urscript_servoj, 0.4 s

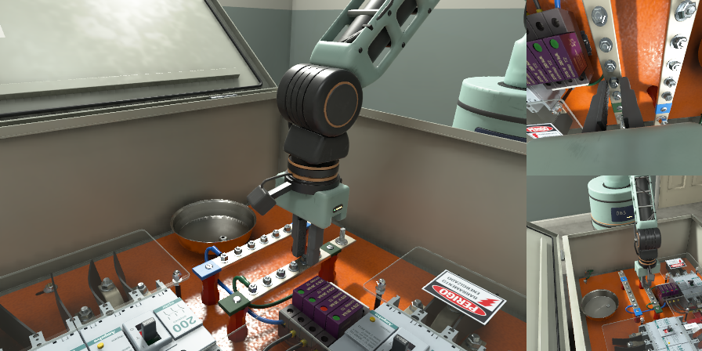R joints 3 70 -3 65 4 45 -8, 718 -60 693, 0 0 -100, 2 -100 0, 15. Torso joints 91. Camera 1042 218 1005, -61 -69 -39, -76 65 2
servoj([0.0591, 1.2221, -0.0548, 1.1269, 0.0749, 0.7905, -0.1461])
rq_move(206)
set_torso([0.091])

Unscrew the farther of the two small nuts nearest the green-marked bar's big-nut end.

servoj([-0.0504, 1.2297, -0.2635, 1.1328, 0.3415, 0.8165, 0.7024])
